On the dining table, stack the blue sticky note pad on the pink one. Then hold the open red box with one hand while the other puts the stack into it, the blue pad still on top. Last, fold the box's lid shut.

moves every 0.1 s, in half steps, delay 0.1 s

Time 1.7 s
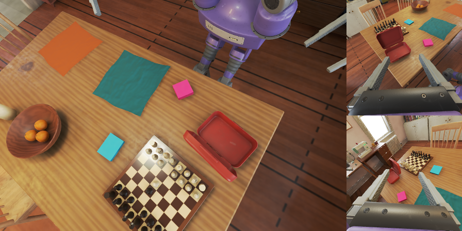C568 R443577362526540412410542493080e518534464 L579601322422556472467503595080e569536420

hold
R499508494501496504500 L492504500496504499500
R496520485501490510500 L481510497491510496500
R494532475501484518500 L466518494486518493500
R490542468500480525500 L457524492479524491500
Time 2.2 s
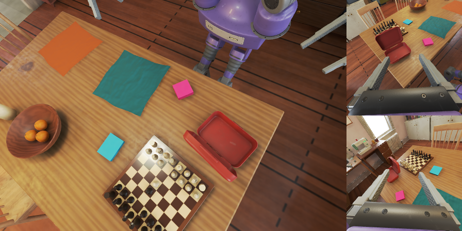C568 R442579360528541413408537488080e516535463 L577602322422556473472507596080e569536420

R489546466501478529500 L453528493477526491500
R491546465501476529500 L455528493477526491500
R492544467503476528500 L457526492475526490500
R490544468504476530500 L457524492475526490500
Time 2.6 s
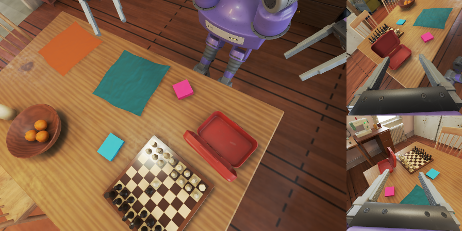C568 R440589352533548419406518473080e507536458 L567608321421557479492525597080e572536419

R490542469502476531500 L457524492477528489500
R491542471501476529500 L459524494477528489500
R491540471501476529500 L461524493477526489500
R491540471501476529500 L463522493475526492500
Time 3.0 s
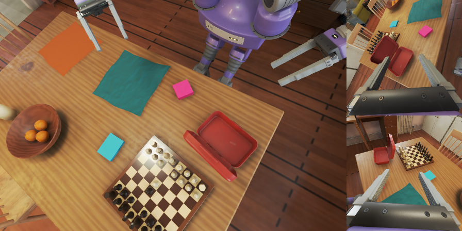C568 R438598346536556425410499456080e499539452 L558613319422560484514541590080e575535418

R489538472503476528500 L463522493475528492500
R489538474503476528500 L464522495477528489500
R489538474502476531500 L464522495477526489500
R491538473502476531468 L464522495475526490460
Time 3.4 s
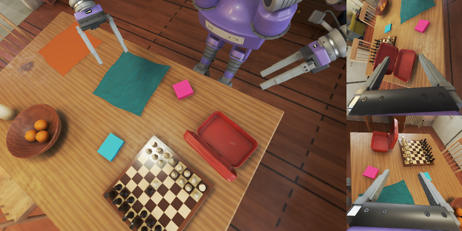C568 R436606340536565433422482441080e493542446 L550618318423563489534555576080e577535415

R489536474501476529500 L464522495477526489460
R489536474501476529500 L465520492477526491460
R489536474501478529500 L465522492477528491460
R489536474501478529500 L466522494475528490460
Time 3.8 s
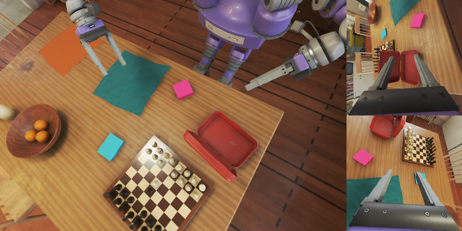C568 R434613335533572439437468429065e489546441 L543622317426567492550563560054e579535412

R489536474501476529500 L466522494475526490460
R487536474502476531500 L466522494477526489500
R489536472504476530500 L463522493477526489500
R489536472503476528500 L463522493477528491500
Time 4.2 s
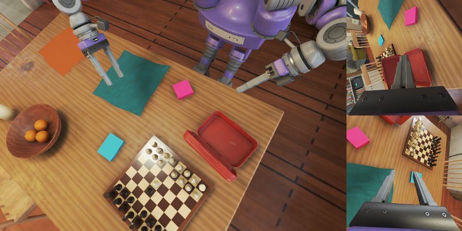C568 R432621329527579445458458420048e487549436 L535627315430571494564567537000e579535409

R487536472501476529500 L465522492477528491500
R487538472501476529500 L463522491475526490500
R489538472501476529500 L463522491475526490500
R487538472501476529500 L463524491477526489500
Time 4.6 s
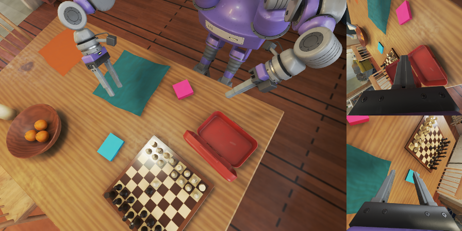C568 R429630322518585450486452413048e485553430 L526633313434575495575566507000e579535405

R486538470502476531500 L461524491477526491500
R486538469502476531500 L459524492475528492500
R485540467501478529500 L461526491475528490500
R485540467501478529500 L461528491477526489500
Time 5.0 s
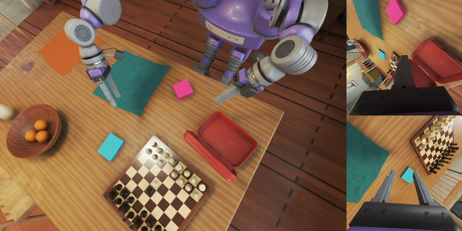C568 R426638316508588454512453413048e483557425 L518638312439579494578559480000e578536400

R483542467501476529500 L461530491477526489500
R483542465501476529500 L460530490475526490500
R483542465501476529500 L462532489475528492500
R483540465502476531500 L464534489477528491500
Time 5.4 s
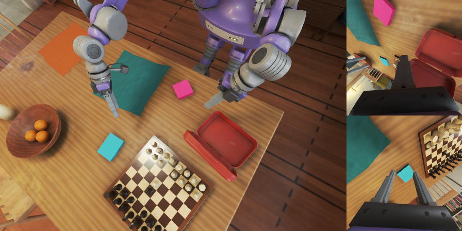C568 R422647309497589455537459417048e482563419 L509644309443582491576548455000e575537395

R480540464502476531500 L466536490477526489500
R480540464501476529500 L466536490477526489500
R479540466501476529500 L469536491477526489500
R479538466501476529500 L473538490477526491500
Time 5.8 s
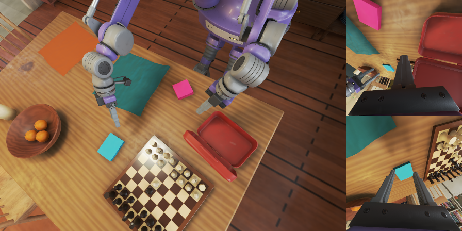C568 R418656301486588454559470425048e481569414 L502652307447584488568533434000e571540388

R479538466501476529500 L478534493480522493500
R477536467501478529500 L484526494484518494500
R478536469502478531500 L491514496491510496500
R479534468501476529500
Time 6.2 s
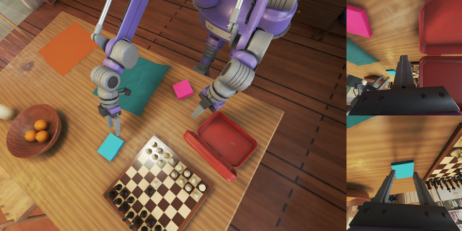C568 R414663295477585452574483435048e480577408 L498658306449585485559521422000e567542383

R485528473502480524500
R487520481501486518500 L500500500500500500500
R493512487501492510500
hold
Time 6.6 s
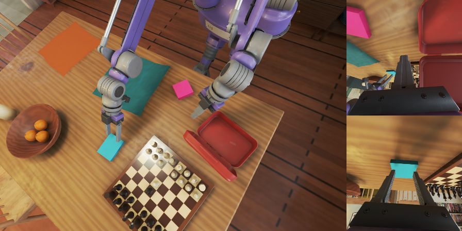C568 R410669289469580449585499447048e479584405 L498659306450585484557519420000e567543383

hold
R498502500500500500500
R494514493500498500500
R490524486
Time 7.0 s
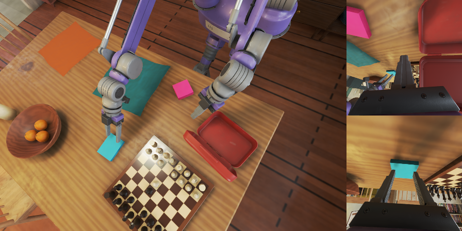C568 R410670288469580449585500448048e479585404 L498659306450585484557519420000e567543383

R493526487
R499520494
R513510503500502500500
R527508508502504500500
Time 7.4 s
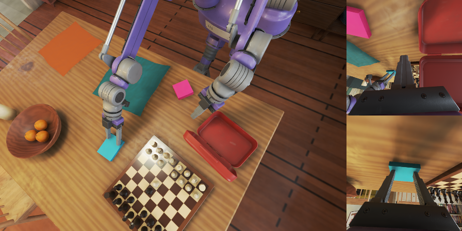C568 R409674286469580448586500448048e478590403 L498658306450585484557519420000e567543383

R540508512503506497500
R550508516503508497500
R558508518505510497500
R561508521505510497500
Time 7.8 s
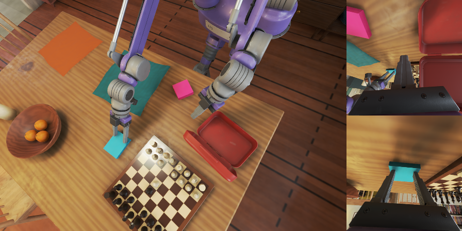C568 R417674289467581451583500444048e481584403 L498659306450585484557519420000e567543383

R562508523505510497500
R558506524505510497500
R551506522505508497500
R542506520503506497500
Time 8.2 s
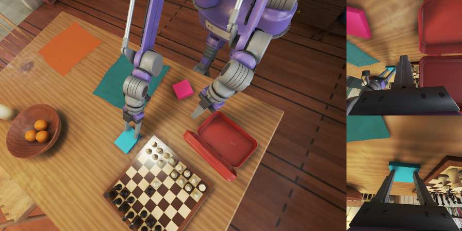C568 R429674294465582455579500438048e487576405 L498659306450585484557519420000e567543383

R533506516503506497500
R524506512503504497500
R514506507
hold
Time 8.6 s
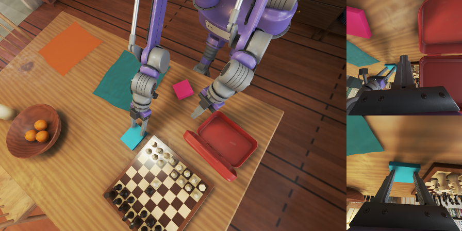C568 R436674297465583458577500436048e490572406 L498659306450585484557519420000e567543383

hold
hold
R513506511501502498500
R526506522501504498500
R538506534503506497500
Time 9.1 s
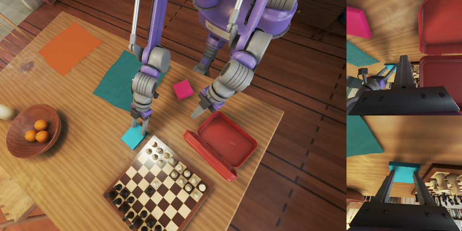C568 R437674298465584458576500435048e491571407 L498659306450585484557519420000e567543383

R546506542503506497500
R554506548503506497500
R558506549503508497500
R560506549503512497500
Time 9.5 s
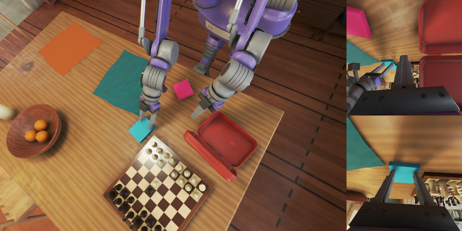C568 R444674305464584460574500433048e495565410 L498659306450585484557519420000e567543383

R560506549503514497500
R562506548503514497500
R559506547503516497500
R554506540503516497500
